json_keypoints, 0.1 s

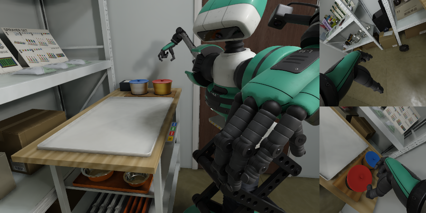R 61 -770 258, 2 0 -100, 96 -30 2, 36, tips 15 12 112, 15 82 113, 7 43 74, -10 40 66, -22 40 59. L 350 459 269, 0 0 -100, -100 0 0, 96, tips 15 12 123, 21 -106 124, 4 -106 125, -13 -107 122, -28 -104 102. Base. Camera 528 629 414, -26 -91 -32, -96 29 -4
{"right": {"points": [59.3, -769.6, 378.4, 34.8, -761.6, 257.9, 88.0, -778.1, 258.8], "thumb": [15.3, 11.7, 111.7], "index": [15.0, 81.7, 112.6], "middle": [6.6, 43.0, 74.1], "ring": [-9.8, 40.1, 66.1], "little": [-21.8, 39.6, 59.1]}, "left": {"points": [349.8, 459.0, 388.7, 291.8, 459.0, 268.7, 407.8, 458.9, 268.7], "thumb": [15.0, 12.0, 123.1], "index": [21.1, -105.7, 124.2], "middle": [4.0, -106.2, 125.3], "ring": [-12.6, -106.9, 121.5], "little": [-28.2, -104.4, 102.2]}, "base": [0.0, 0.0, 0.000]}

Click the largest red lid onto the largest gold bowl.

{"done": true}
